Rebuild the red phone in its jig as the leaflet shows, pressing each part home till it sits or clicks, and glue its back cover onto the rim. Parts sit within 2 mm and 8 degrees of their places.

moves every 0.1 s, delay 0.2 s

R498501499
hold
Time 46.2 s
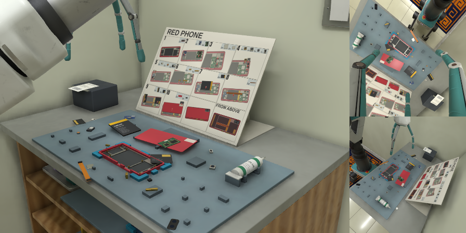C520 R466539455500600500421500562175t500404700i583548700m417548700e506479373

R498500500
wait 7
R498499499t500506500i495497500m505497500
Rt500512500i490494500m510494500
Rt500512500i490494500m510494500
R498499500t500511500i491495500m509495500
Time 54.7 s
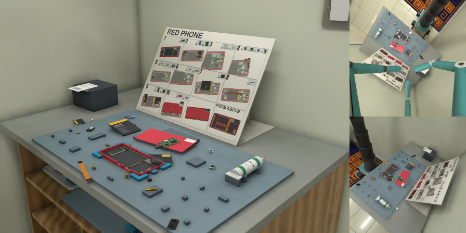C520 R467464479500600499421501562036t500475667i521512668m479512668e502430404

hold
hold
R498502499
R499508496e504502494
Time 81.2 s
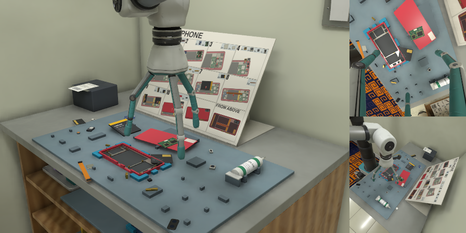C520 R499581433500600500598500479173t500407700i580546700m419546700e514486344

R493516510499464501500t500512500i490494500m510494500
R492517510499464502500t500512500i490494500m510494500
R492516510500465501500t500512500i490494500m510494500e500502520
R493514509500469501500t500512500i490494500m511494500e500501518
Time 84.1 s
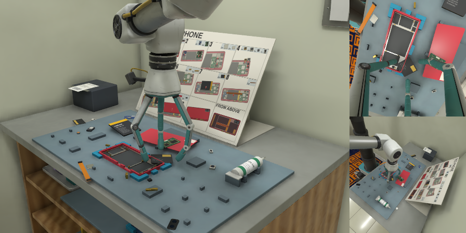C520 R495595440497600497582504558072t500458700i536521700m464521700e513491356

hold
Rt500503500i498498500m502498500
R498500500t500505499i494496499m506496499
Rt500518497i478487495m522487495
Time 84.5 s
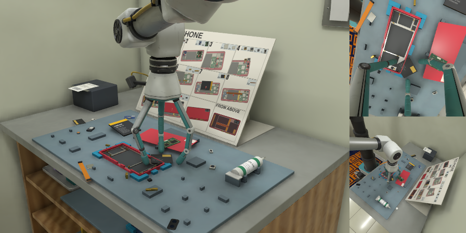C520 R495597440497600497582504558071t500458700i536521700m464521700e512492357

Rt500503500i496498500m504498500
Rt500515497i485492496m516490496
Rt500528492i474485490m530482489
Rt500536488i463479483m539476482
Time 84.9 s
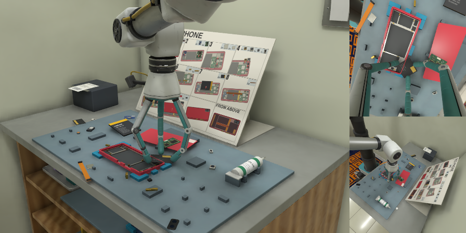C520 R495597440497600497582504558049t500465699i524514698m475515698e512492357

Rt500534489i474485487m541474481
Rt500530490i490494496m538473481
Ri500500502m531475483
Rt500485509i533521519m474510513
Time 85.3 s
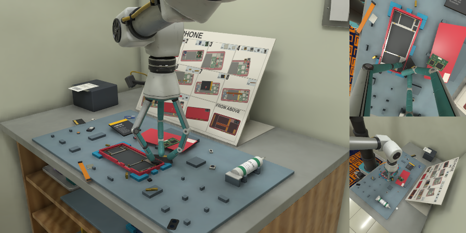C520 R494597440497600497582504557007t500490691i487491681m503501688e512491356

hold
Rt500486507
R498502499t500489505m491502503
Rt500488504i504501501m494502502
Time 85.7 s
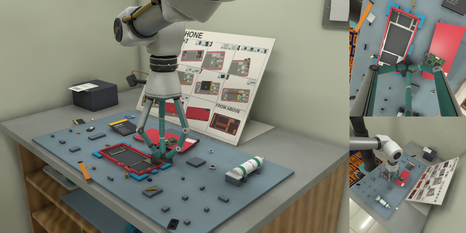C520 R495596441497600498582503558017t500487696i513508698m487509698e513491357

Rt500488504i501500501m495502502
Rt500488503m496502501
Rt500488503m497501501
Rt500487503
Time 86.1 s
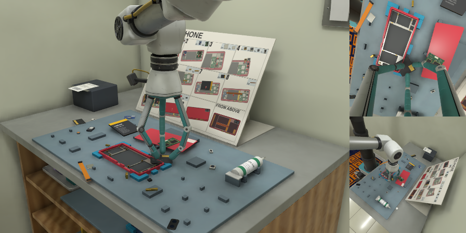C520 R496596441497600498582504558028t500483698i519511700m481511700e513491357

R495506496m500501500
R493509494t500487503m501500500
R492510494t500486504
Rt500485504m501499500
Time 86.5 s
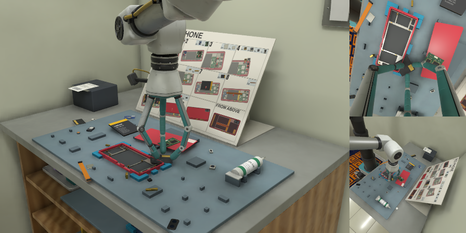C520 R496596441498600498582503558029t500482699i519511700m479511700e513491357

R493510494t500484504m502499500
Rt500482504
hold
Rt500481505
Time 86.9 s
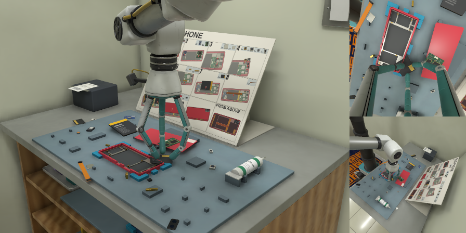C520 R496596441498600498582503558028t500483698i519511700m481511700e513491357

Rt500480505m501499500
Rt500479505
R493508494
R493505494t500478505
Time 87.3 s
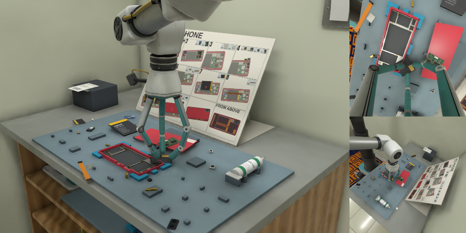C520 R496596441498600498582503558027t500483698i519511700m482511700e513491357

R493502494499499500500t500474504i503502500m497502500
R493499493499497500500t500466503i508505500m492505500
R493499491499494500500t500460502i512507500m487507500
R495501492500490500500t500468499i514508499m485508500
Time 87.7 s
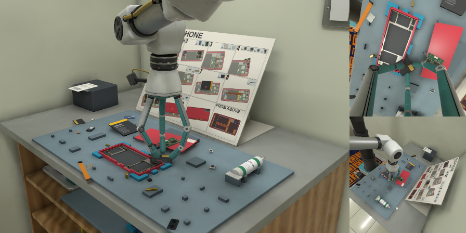C520 R496596441498600498581503558031t500481699i520512700m480511699e513491357

R499501496501489500500t500500499i511506500m489506500
R499501497501490500500t500513499m494504500
R499501497501492500500t500514499
Rt500507499
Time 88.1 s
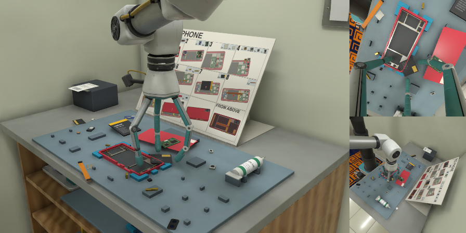C520 R494596439497600497575504566078t500446700i536521700m464520700e513491355

hold
hold
hold
hold
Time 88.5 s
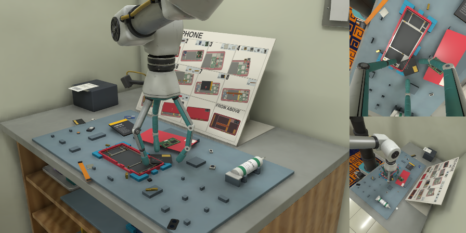C520 R494596438497600498571503570073t500456699i537521700m463521699e513490354

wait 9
R499502500
R500505500
R500506501
R500507500
R499506500
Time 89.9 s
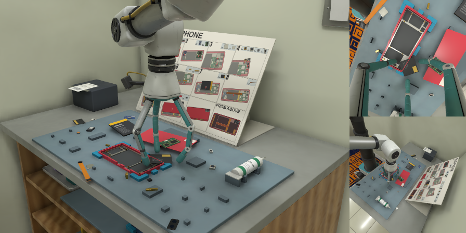C520 R495596438497600498571503570073t500457699i537521700m463521699e513490355

R498505499
R498505499
R498505499499500500500
Ri501501500
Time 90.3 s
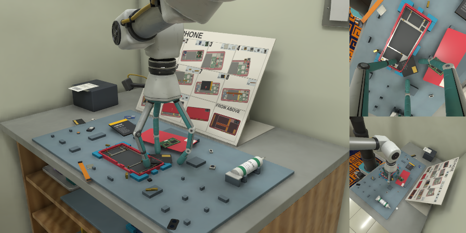C520 R495597439498600498571503570073t500457699i537521700m463521699e513491355

Ri501502500
hold
Rm500502501
Rt500501501i502502501
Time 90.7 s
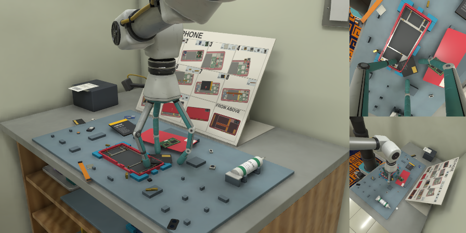C520 R495598439498600498571503570073t500457699i536521699m463521699e513491355

hold
hold
R499506499t500501500i499500500m501500500
R499508499t500508499i491495499m509495499
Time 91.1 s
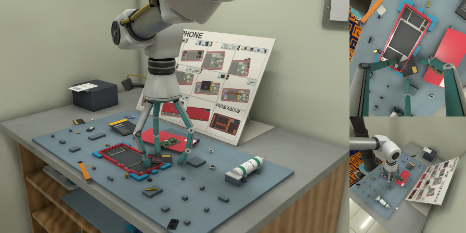C520 R495597439498600498571503570072t500457700i536521699m463521699e513491356

R500510500t500521496i475486495m525486495
R500511500t500525494i469483492m532483492
Rt500532491i466480487m541477486
R501510501t500500502i507503503m491504503
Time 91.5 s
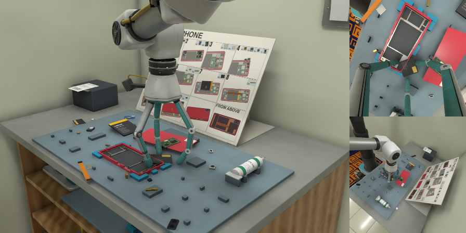C520 R495598439498600497571504570053t500462698i526516698m474515697e512491356

Ri509504503m489505503
Rt500501503i510505504m487506504
Rt500503502i511506503m487506503
Ri511507503m486507503
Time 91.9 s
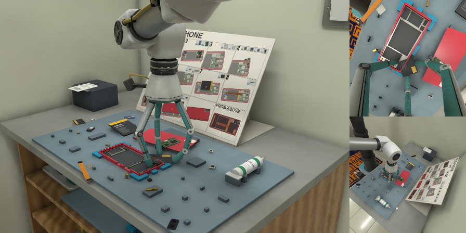C520 R495598439497600497571504570054t500460699i527515698m474515698e512491356

Rt500504501i512507502m486507502
Rt500505500i512508502m486507502
Ri512508502m486507502
Rt500506500i512508502
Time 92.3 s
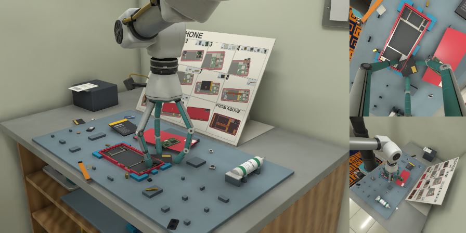C520 R495598439497600497571504570059t500460700i529516699m470517699e513491357

Ri512508502m487507502
Rt500506500i512507502
Ri512507502m488506502
Rt500507500i512507502
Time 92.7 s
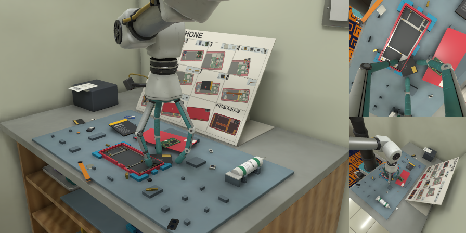C520 R495598439497600497571504570062t500461700i531518699m468519699e512491357

hold
Rt500508499
hold
hold
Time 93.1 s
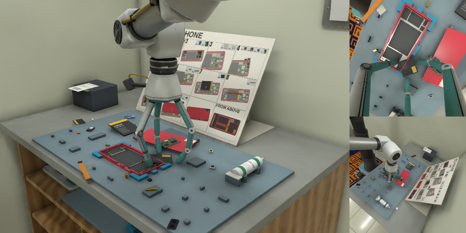C520 R495597439497600497571504570064t500461700i533519699m467519699e512491356

Rt500509500m489505503
hold
Rm490505503
Rt500509499
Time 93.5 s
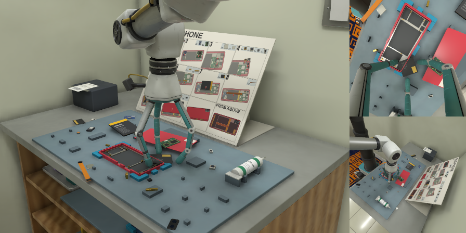C520 R495597439498600498571503570064t500461700i533519699m467519699e512491356

Rt500510498i509505502
hold
hold
Rt500511499i508505502
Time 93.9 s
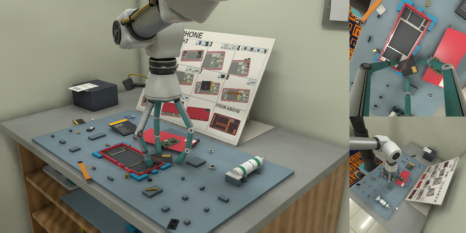C520 R495597439498600498571503570065t500461700i534520699m467519700e512492356

Ri508504502
Ri507504502
Rt500512499m491505502
R501512501
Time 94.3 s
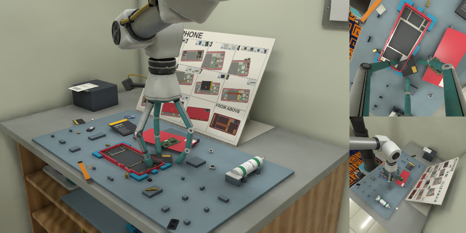C520 R495597439498600498571503570065t500461700i534520699m467519700e512492356

R502513502i506503503
R503513503
Rt500513498m491505502
R502514502t500514498i506504502
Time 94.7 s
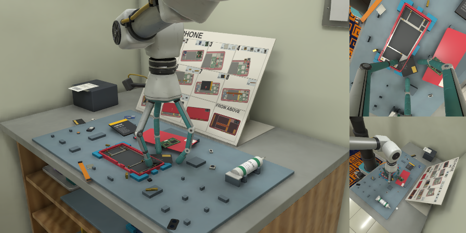C520 R495597439498600498571503571065t500460700i534519700m467518700e512492356

Rt500515498
Rt500516498i505505502m492507502
Rt500517498
Rm492508502
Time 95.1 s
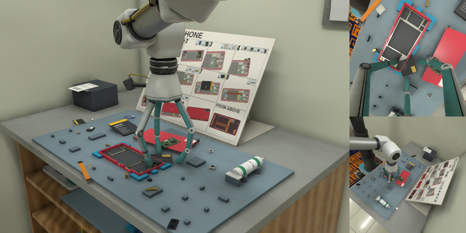C520 R496597439498600498571503571065t500459700i534518700m467517699e512492356

Rt500518497
Rm493508502
Rt500519497i504505502
Rt500519497m493509502
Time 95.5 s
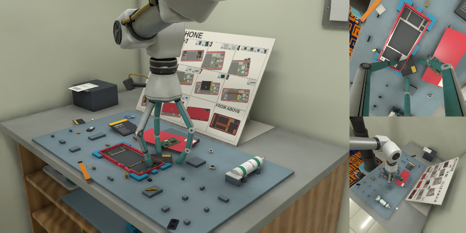C520 R495597439498600498571503571065t500460700i534518700m467517699e512492356

Rt500520497
hold
Rt500520497i503505502m494509502
Rt500521497
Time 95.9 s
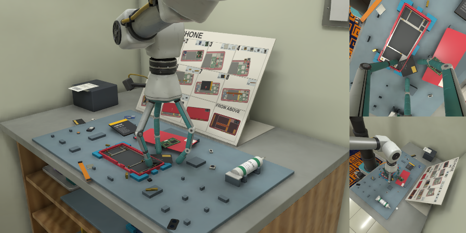C520 R495597439498600498571503571065t500460700i534519700m467518699e512492356

hold
hold
hold
Ri502504501m495508502
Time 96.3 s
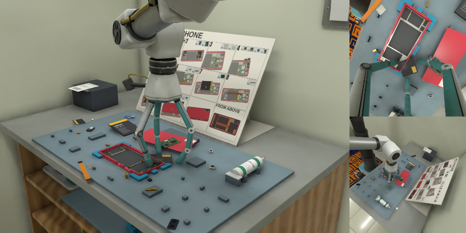C520 R495597439498600498571503571065t500461700i534520700m467519699e512492356

Ri502503501
hold
Rt500521496
Ri501503502
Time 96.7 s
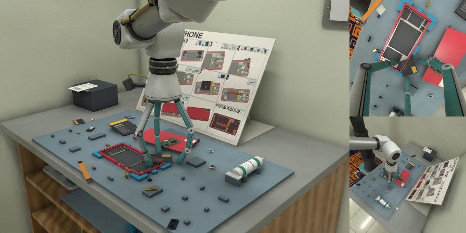C520 R495598439498600498571503571065t500461700i534520699m467519699e512492356

hold
Ri501502502m496508502
Ri500502502
hold
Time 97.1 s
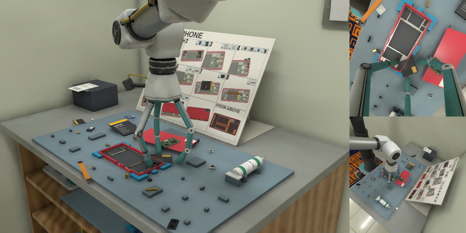C520 R495598439498600498571503571065t500461699i534520699m467519699e512492357

hold
hold
Ri499501502
hold
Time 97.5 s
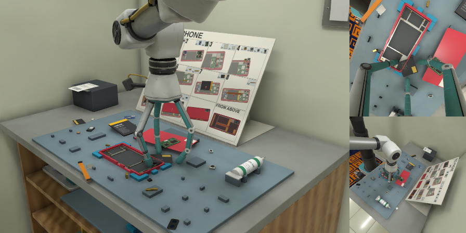C520 R495598439498600498571503571064t500461699i534520699m467519699e512492356

Rm497508502
hold
Rm497508503
Ri498500502
